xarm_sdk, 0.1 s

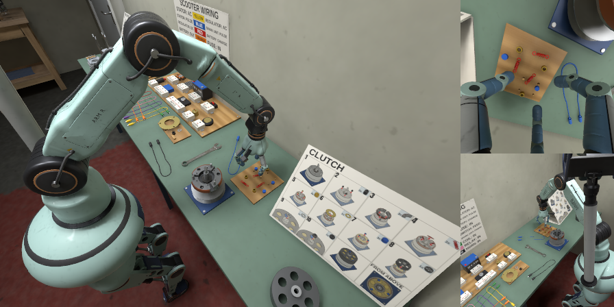R 505 -153 96, -2 1 -100, 12 99 1, 69, tips 0 -51 147, 34 19 141, -33 19 140. Base. Camera 109 -535 736, 41 55 -73, 79 -61 -2
arm.set_servo_cartesian([504.6, -153.4, 95.9, 179.6, -1.1, 173.1])
arm.set_gripper_position(413)
arm.move_thumb(0.0, -50.7, 146.6)
arm.move_index(33.7, 19.2, 141.0)
arm.move_middle(-33.1, 19.1, 140.2)
base.move(0.0, 0.0, 0.0)

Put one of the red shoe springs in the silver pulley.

arm.set_servo_cartesian([519.6, -157.6, 59.7, 180.3, -0.3, 159.9])
arm.set_gripper_position(293)
arm.move_thumb(0.0, -39.1, 141.1)
arm.move_index(23.5, 13.6, 132.8)
arm.move_middle(-22.9, 13.0, 132.6)
base.move(-0.1, 0.0, 0.0)
